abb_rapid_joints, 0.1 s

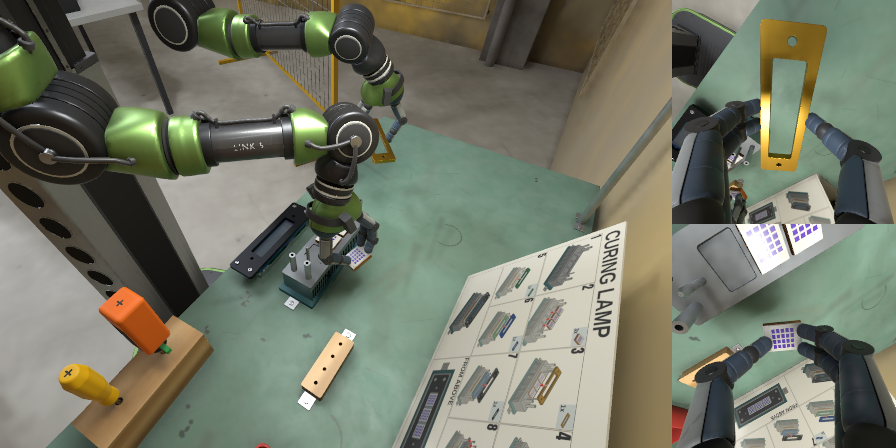R joints -23 7 81 -18 -106 -25, 501 -83 117, 31 11 -95, 62 73 28, 27, tips 0 -22 144, 12 22 146, -12 22 146. L joints -4 -4 101 -17 -62 -152, 498 222 162, -2 -1 -100, 93 36 -2, 44, tips 0 31 145, 12 -31 146, -12 -31 146. Torso joints 839. Base. Camera 543 -471 622, -13 66 -74, 98 20 1
T_ROB_R: MoveAbsJ [-22.8,7.3,81.4,-17.9,-106.2,-24.5], vmax, fine, tool0;
T_ROB_R: g_MoveTo 26.6;
T_ROB_R: Set_thumb [0.0,-21.6,144.1];
T_ROB_R: Set_index [11.5,22.2,146.1];
T_ROB_R: Set_middle [-11.5,22.1,146.3];
T_ROB_L: MoveAbsJ [-3.7,-4.2,101.1,-17.3,-61.8,-151.9], vmax, fine, tool0;
T_ROB_L: g_MoveTo 44.4;
T_ROB_L: Set_thumb [0.0,30.9,144.9];
T_ROB_L: Set_index [11.5,-30.6,146.5];
T_ROB_L: Set_middle [-11.5,-30.6,146.4];
Set_torso [839.4];
Set_base [0.0,0.0,0.0];

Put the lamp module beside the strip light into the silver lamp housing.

T_ROB_R: MoveAbsJ [-26.7,5.1,84.7,-32.0,-100.1,-48.3], vmax, fine, tool0;
T_ROB_R: g_MoveTo 11.7;
T_ROB_R: Set_thumb [0.0,-8.5,139.1];
T_ROB_R: Set_index [11.5,10.3,142.1];
T_ROB_R: Set_middle [-11.5,10.3,142.3];
T_ROB_L: MoveAbsJ [-3.7,-4.2,101.3,-17.3,-61.9,-151.9], vmax, fine, tool0;
T_ROB_L: g_MoveTo 29.6;
T_ROB_L: Set_thumb [0.0,14.2,140.2];
T_ROB_L: Set_index [11.5,-15.9,142.7];
T_ROB_L: Set_middle [-11.5,-15.9,142.6];
Set_base [-0.1,0.0,0.0];
